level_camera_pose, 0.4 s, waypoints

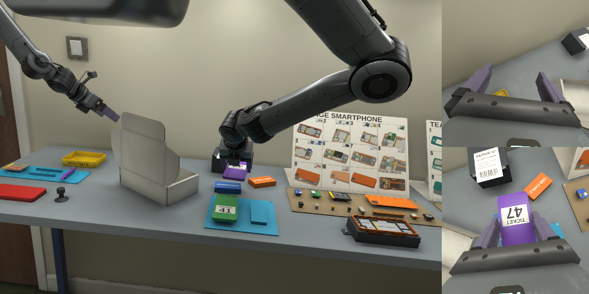R 78 350 900, 13 77 63, 98 -1 -19, 68. L -411 268 1132, 51 64 57, 74 0 -67, 94. Base. Camera 458, 2 31 95, 100 -7 0
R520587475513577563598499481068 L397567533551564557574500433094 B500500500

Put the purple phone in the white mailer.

R496588483486577563598500521055
